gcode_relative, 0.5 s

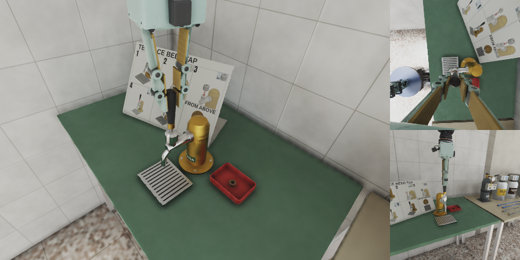R 780 279 295, 0 0 -100, 98 -19 0, 27. Camera 537 -64 558, 53 55 -65, 75 -66 4

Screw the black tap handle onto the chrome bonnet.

G91 G1 X0.1 Y-0.2 Z0.0 A0.0 B0.0 C-41.9 S37.0
